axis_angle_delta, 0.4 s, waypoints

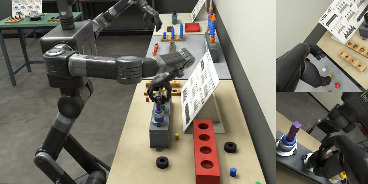R 421 -102 167, -3 1 -100, -100 0 3, 50, tips 15 14 125, 24 79 125, 7 79 125, -10 40 66, -21 39 60. L 333 450 342, 0 0 -100, -94 34 0, 57, tips 15 -11 124, 24 -83 126, 6 -83 125, -10 -40 66, -22 -40 59. Base. Camera 531 -1297 832, -16 87 -46, 99 14 -7

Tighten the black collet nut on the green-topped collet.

right position: 0.0 -0.2 0.0; rotation: 0.01 -0.02 1.00 34.1; gripper: 5.1; thumb: 0.0 0.0 0.0; index: 0.0 0.0 0.0; middle: -0.1 -0.1 0.0; ring: 0.0 0.0 0.0; little: 0.0 0.0 0.0
left position: -0.1 0.0 0.0; rotation: -0.88 0.44 0.18 0.2; gripper: 5.7; thumb: 0.0 0.1 0.0; index: 0.0 -0.1 0.0; ring: 0.0 0.0 0.0; little: 0.0 0.0 0.0
base: 0.0 0.0 0.0
